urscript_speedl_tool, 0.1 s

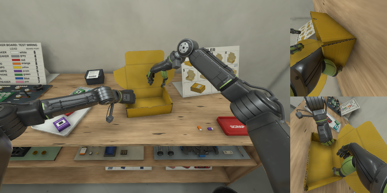R 60 323 504, -3 100 7, -92 -5 38, 46, tips 15 16 124, 21 78 126, 4 78 126, -12 78 122, -27 80 109. L -106 447 514, -22 65 73, -98 -15 -16, 6, tips 15 -36 123, 21 -58 124, 4 -56 126, -13 -55 122, -28 -56 109. Base. Head 0 39. Camera 476, 0 63 78, 100 0 0

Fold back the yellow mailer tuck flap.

speedl(in_tool([-0.031, 0.001, -0.115, -0.23, -0.29, 0.63]), a=5) # right
rq_move(133) # right
set_thumb([0.000, 0.000, 0.000]) # right
set_index([0.000, 0.000, 0.000]) # right
set_middle([0.000, 0.000, 0.000]) # right
set_ring([0.000, 0.000, 0.000]) # right
set_little([0.000, 0.000, 0.000]) # right
speedl(in_tool([0.000, 0.000, 0.000, 0.00, 0.00, 0.00]), a=5) # left
rq_move(255) # left
set_thumb([0.000, 0.000, 0.000]) # left
set_index([0.000, 0.000, 0.000]) # left
set_middle([0.000, 0.000, 0.000]) # left
set_ring([0.000, 0.000, 0.000]) # left
set_little([0.000, 0.000, 0.000]) # left
set_base([0.000, 0.000, 0.00])
set_head([0.00, 0.00])
